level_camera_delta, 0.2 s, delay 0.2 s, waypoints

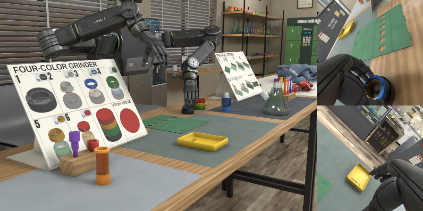R -13 71 1175, 0 100 0, 83 0 -56, 81, tips 13 -10 103, 18 89 104, 3 89 105, -11 90 102, -24 88 86. L 131 280 1528, 0 100 0, 6 0 100, 44, tips 12 -12 104, 18 -68 105, 3 -69 105, -10 -63 102, -23 -64 91. Base. Camera 319, 0 18 98, 100 0 0

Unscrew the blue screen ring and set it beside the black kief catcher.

R500500500500500500500 L500504500500494500485t501492500i499506500m501504500r500500500l500500500 B500500500
